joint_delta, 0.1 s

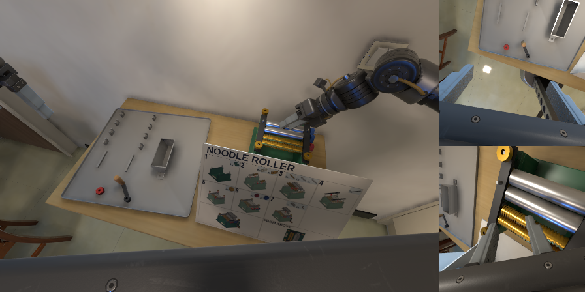R joints 68 57 -66 109 -67 3 127, 519 -260 189, 18 53 -83, 25 -84 -49, 41. L joints 150 50 -134 118 -80 33 136, 422 397 396, 0 0 -100, -17 -98 0, 110. Torso joints 808. Base. Head -3 56. Camera 122 -5 672, 56 -3 -83, -5 -100 0

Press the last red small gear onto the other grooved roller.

R640332357426414455544503 L498503499502502497501500 T503
